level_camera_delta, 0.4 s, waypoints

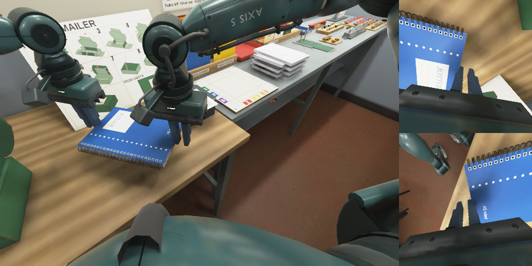R -40 292 261, 3 100 -2, -97 3 26, 13. L -274 293 318, -1 100 0, -97 -1 24, 12. Base. Head -14 46. Camera 396, 0 72 69, 100 0 0

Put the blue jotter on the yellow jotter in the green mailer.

R520496521500464503509 L519495446499465499509 B500500500 E501499
